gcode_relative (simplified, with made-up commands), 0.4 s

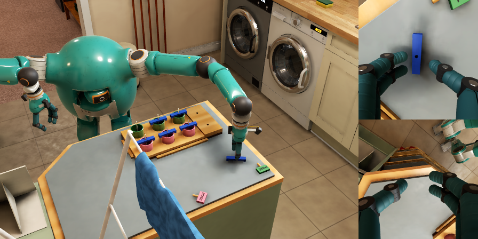R 379 -154 149, -6 6 -100, -86 50 9, 31, tips 0 -25 146, 12 24 147, -12 23 147. L 537 593 62, -5 1 -100, 98 -18 -5, 31, tips 0 25 146, 12 -24 146, -12 -24 146. Base. Camera 1636 279 1120, -78 6 -62, 9 100 -2

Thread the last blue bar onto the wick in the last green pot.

T1 G91 G1 X0.0 Y0.0 Z0.0 A0.0 B0.0 C0.0 S32.0
T2 G91 G1 X-3.4 Y0.5 Z-22.0 A0.0 B0.0 C0.6 S15.0
T2 M100 (thumb) 0.0 -4.5 0.0
T2 M100 (index) 0.0 4.1 0.0
T2 M100 (middle) 0.0 4.1 0.0
